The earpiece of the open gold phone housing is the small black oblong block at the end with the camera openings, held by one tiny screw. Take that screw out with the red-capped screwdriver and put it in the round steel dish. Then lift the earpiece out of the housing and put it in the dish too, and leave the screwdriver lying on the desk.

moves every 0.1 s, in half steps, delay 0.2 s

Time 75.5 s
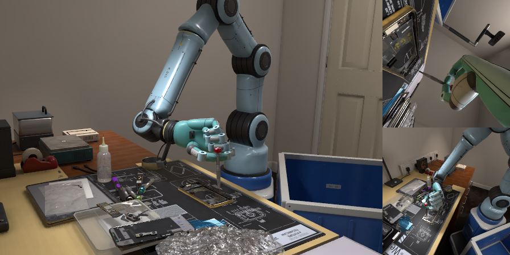C512 R517563453526509404597497525000t521545627i523565629m508553575r488551566l474549560e521467545

R477498510501578499500
R474500510501584499500
R477500510501582499500
R477500510501580499500
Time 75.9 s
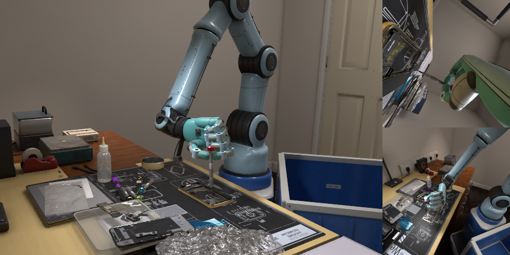C512 R512562454487510401599495487000t521545627i523565629m508553575r488551566l474549560e532463555

R478500509501574499500e573500563
R480502508501568499500e557508556
R481500506501564499500e541508544
R483500505501562499500
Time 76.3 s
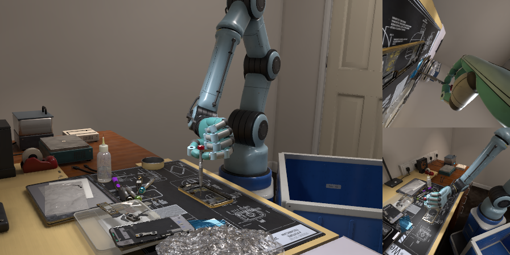C512 R505562456443510418582495442000t521545627i523565629m508553575r488551566l474549560e547461566

R483500502503560497500
R483500499504560499500
R482500498504560499500
R480500499503564500500
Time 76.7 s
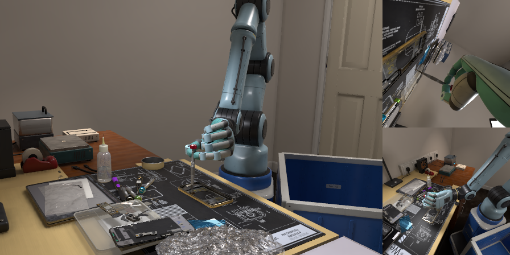C512 R500562458417512445555494417000t521545627i523565629m508553575r488551566l474549560e552463571

R477498499503570500500
R476500498503574500500
R473500498504576499500
R473500498504572499500
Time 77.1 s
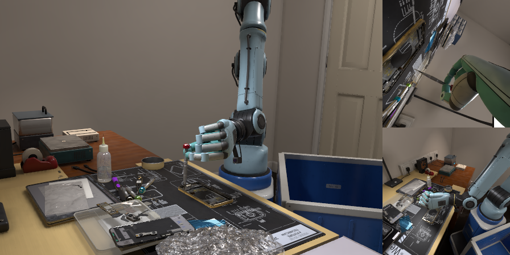C512 R495562459403513479520495402000t521545627i523565629m508553575r488551566l474549560e552463563

R475500496504566499500
R480500496503556500500
R483500497503546500500
R490500498501532501500
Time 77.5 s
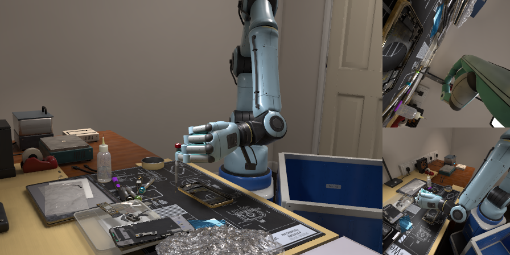C512 R490562461403514522478498403000t521545627i523565629m508553575r488551566l474549560e553464545

R496500498501518501500
hold
R499498499500502500500
hold
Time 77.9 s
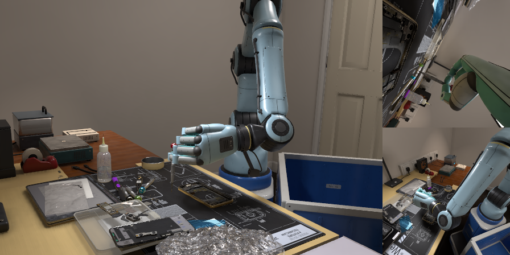C512 R488563462411514542457499410000t521545627i523565629m508553575r488551566l474549560e553466535

hold
R500500500
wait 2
Rt501506498i501494497
hold
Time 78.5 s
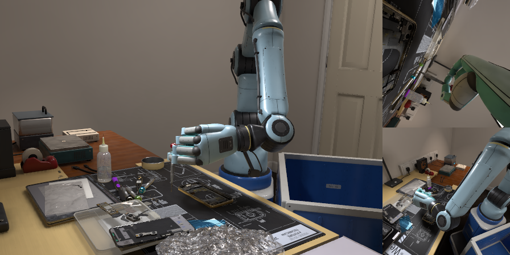C512 R488563462411514543456499410000t521545627i523565629m508553575r488551566l474549560e553467534

Rt501507497i501493496
Ri501493496
hold
hold
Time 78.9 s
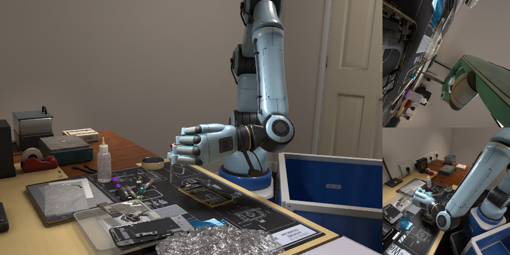C512 R488563462411514543456499410000t522545628i522565629m508553575r488551566l474549560e553467534

hold
R529498493501500499500
R559498484502500496500
R587500476502500493500
R599502474502500493500
R599504474503500492500
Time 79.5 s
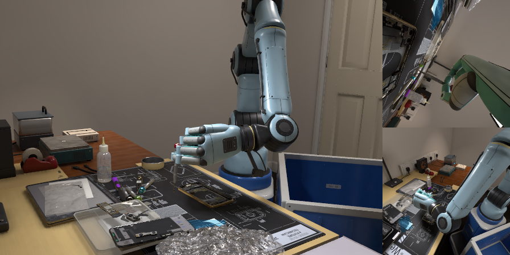C512 R492562461411515543456500410000t522545628i522565629m508553575r488551566l474549560e554467534

R593506476
R574508480503500494500
R553512486502500496500
R529510493
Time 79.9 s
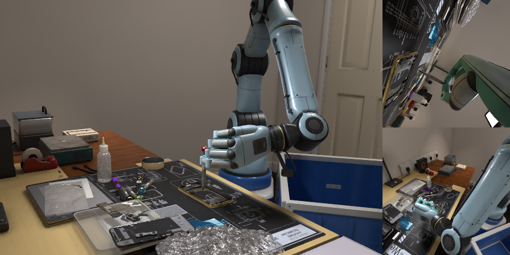C512 R509563456411518543457503410000t522545628i522565629m508553575r488551566l474549560e560467531

hold
hold
hold
hold
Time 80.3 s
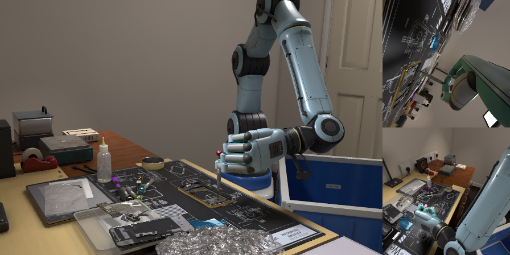C512 R516565455412519543457504410000t522545628i522565629m508553575r488551566l474549560e563468529

R501500499
hold
R501502499
hold
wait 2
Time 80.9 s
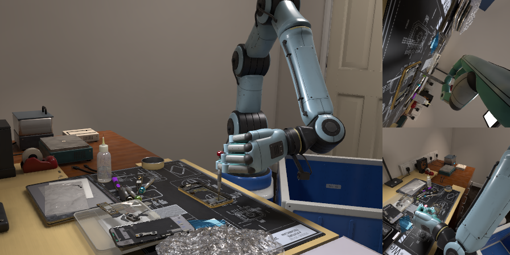C512 R516565454412519543457504410000t522545628i522565629m508553575r488551566l474549560e563468529

hold
hold
hold
R499498501
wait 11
R500502500
hold
hold
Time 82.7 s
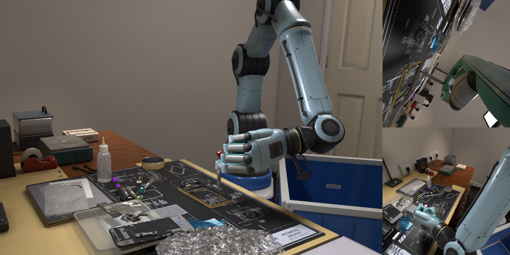C512 R516565454412519543457504410000t522545628i522565629m508553575r488551566l474549560e563468529

hold
hold
hold
hold
R501498501
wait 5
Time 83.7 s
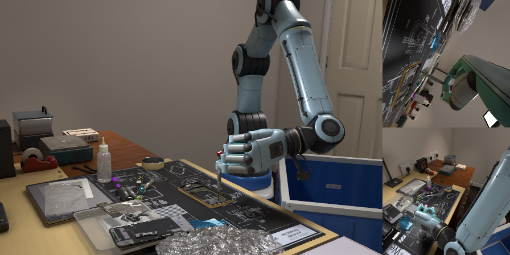C512 R516565455412519543457504410000t522545628i522565629m508553575r488551566l474549560e563468529

hold
R500504500
R499506499
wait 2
R500502500
hold
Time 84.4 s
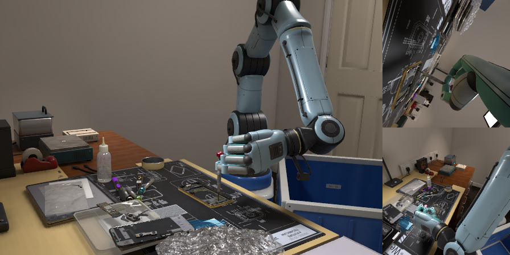C512 R516566454412519543457504410000t521545628i522565629m508553575r488551566l474549560e563468528

hold
R501502501500484500500
R501502504500470500500
R503502506500460500500
